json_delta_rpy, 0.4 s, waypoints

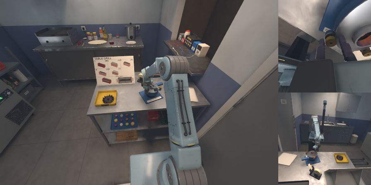R 634 54 983, 0 0 -100, 81 -59 0, 34. Base. Head -6 44. Camera 22 177 1582, 71 -7 -70, -10 -100 0

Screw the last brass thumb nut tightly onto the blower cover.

{"arm": {"position": {"x": -2.8, "y": -13.5, "z": 0.3}, "rotation": {"roll": -0.5, "pitch": 0.3, "yaw": 51.3}}}
